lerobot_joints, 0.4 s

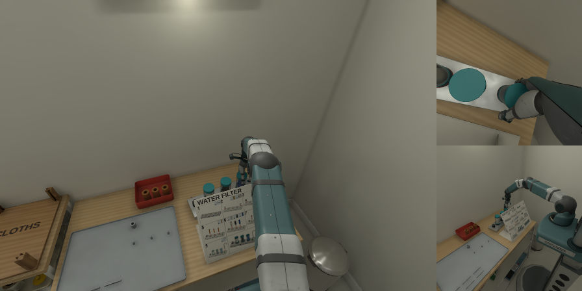R joints 20 73 49 57 -2, 647 -203 126, -57 19 -80, 76 -26 -60, 81, tips 17 37 126, 24 133 108, 4 131 119. Torso joints 756. Base. Camera 22 146 940, 74 -25 -62, -32 -95 0
{"j1.pos": 20.4, "j2.pos": 73.4, "j3.pos": 49.2, "j4.pos": 57.2, "j5.pos": -1.6, "grip.pos": 84, "thumb_x.pos": 16.6, "thumb_y.pos": 36.6, "thumb_z.pos": 126.4, "index_x.pos": 24.1, "index_y.pos": 133.0, "index_z.pos": 108.1, "middle_x.pos": 4.1, "middle_y.pos": 131.4, "middle_z.pos": 118.9, "t1.pos": 756.4, "forward.pos": 0.0, "left.pos": 0.0, "turn_left.pos": 0.0}

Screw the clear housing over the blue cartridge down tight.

{"j1.pos": 20.4, "j2.pos": 73.2, "j3.pos": 49.6, "j4.pos": 57.0, "j5.pos": -1.6, "grip.pos": 60, "thumb_x.pos": 15.8, "thumb_y.pos": 42.6, "thumb_z.pos": 124.5, "index_x.pos": 22.8, "index_y.pos": 123.6, "index_z.pos": 115.2, "middle_x.pos": 4.1, "middle_y.pos": 128.6, "middle_z.pos": 119.8, "t1.pos": 756.4, "forward.pos": 0.0, "left.pos": 0.0, "turn_left.pos": 0.0}
